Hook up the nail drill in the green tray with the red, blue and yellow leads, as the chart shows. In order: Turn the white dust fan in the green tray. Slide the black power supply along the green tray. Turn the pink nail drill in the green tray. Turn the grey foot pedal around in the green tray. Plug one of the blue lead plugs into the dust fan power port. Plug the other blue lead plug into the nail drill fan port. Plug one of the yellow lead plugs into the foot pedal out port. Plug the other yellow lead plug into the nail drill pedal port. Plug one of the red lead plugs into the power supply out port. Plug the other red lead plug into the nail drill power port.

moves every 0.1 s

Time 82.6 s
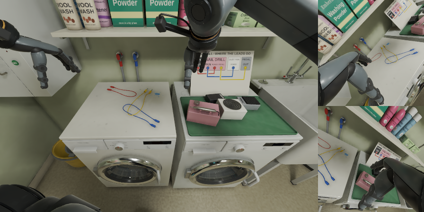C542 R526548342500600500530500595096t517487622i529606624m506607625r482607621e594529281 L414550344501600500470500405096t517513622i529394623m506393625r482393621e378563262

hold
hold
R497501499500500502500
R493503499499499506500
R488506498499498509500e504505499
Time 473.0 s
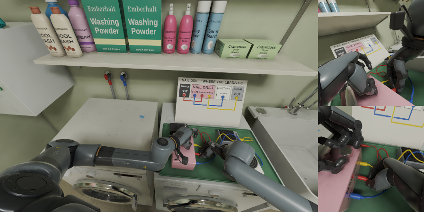C542 R556651325453588490530526592000t521541623i525558622m506544575r487541567e620590231 L543634335554582518456546423015t517476606i526432609m506456575r487459566e417600300

R498500504
hold
R498501502
hold
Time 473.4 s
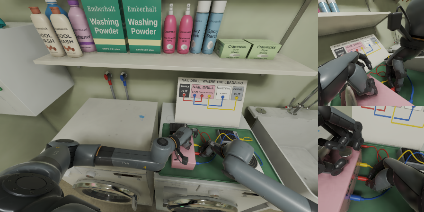C542 R556651326453588490530526592000t521541623i525558622m506544575r487541567e619590231 L543634335554582518456546423015t517476606i526432609m506456575r487459566e417600300

hold
hold
hold
hold
hold
Lt500509501
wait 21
R497501501
R495501501
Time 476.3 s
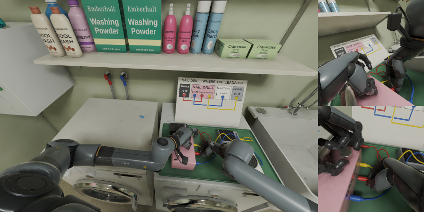C542 R555651326453588490530526592000t521542623i525559622m506544575r487541567e619590231 L543634335554582518456546423015t517476606i526432609m506456575r487459566e417600300

R494501500500501500500
R493501500
R493501500500498501500
R492501501t503499500
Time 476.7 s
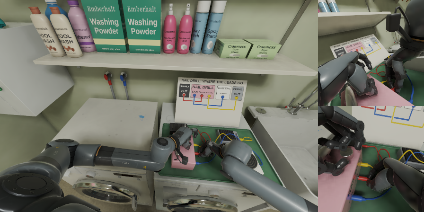C542 R554652325453588490530526592000t519542622i525559623m506544575r487541567e619591232 L543634335554582518456546423015t517476606i526432609m506456575r487459566e417600300

R492500501500499501500t505499500 Lt501509501
R491500501500501500500t507499500
R492500501500500501500t509503499
R491500501500497502500t510507498
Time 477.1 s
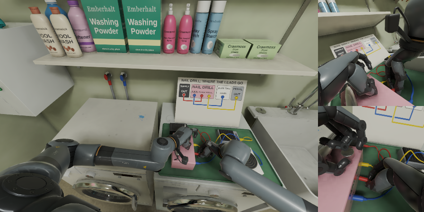C542 R554652325454588490531526591000t521538623i524555621m506544575r487541567e618591232 L543634335553582518456546423015t517476606i526432609m506456575r487459566e417600300

R490500502500498501500t510510498
R489499502
hold
hold
